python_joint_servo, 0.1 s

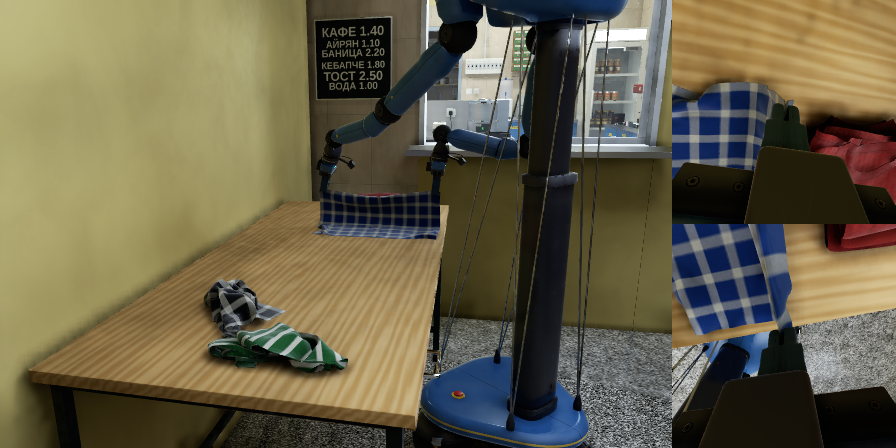R joints -29 -3 106 0 -97 -11, 397 -40 950, 10 5 -99, 64 -77 2, 3. L joints 3 46 29 0 -55 37, 743 253 950, 35 2 -94, 60 -77 21, 2. Torso joints 837. Base. Camera -1078 1521 1359, 78 -57 -25, -59 -81 -2
right.servo_j([-0.509, -0.049, 1.845, -0.001, -1.685, -0.191])
right.gripper.move(0.003)
left.servo_j([0.056, 0.805, 0.509, -0.001, -0.954, 0.641])
left.gripper.move(0.002)
torso.move(0.837)
base.move(0.000, 0.000, 0.000)

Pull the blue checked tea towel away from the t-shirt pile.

right.servo_j([-0.580, -0.087, 1.842, 0.006, -1.610, -0.117])
right.gripper.move(0.001)
left.servo_j([0.094, 0.769, 0.544, 0.006, -0.984, 0.599])
left.gripper.move(0.000)
